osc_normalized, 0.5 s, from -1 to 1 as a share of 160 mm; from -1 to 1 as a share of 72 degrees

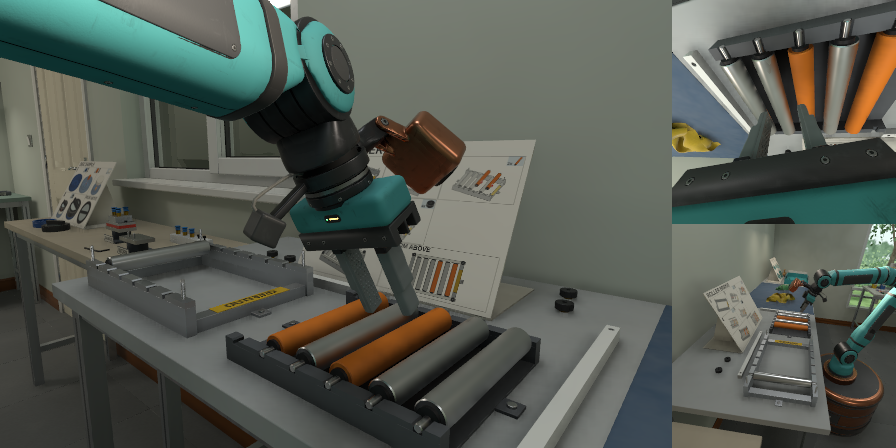R 419 -90 101, 31 -28 -91, 32 93 -18, 35. Camera 14 -207 248, 91 39 -16, 39 -92 -1

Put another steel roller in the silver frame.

[-0.015, -0.313, -0.201, -0.012, 0.001, 0.003, 0.36]
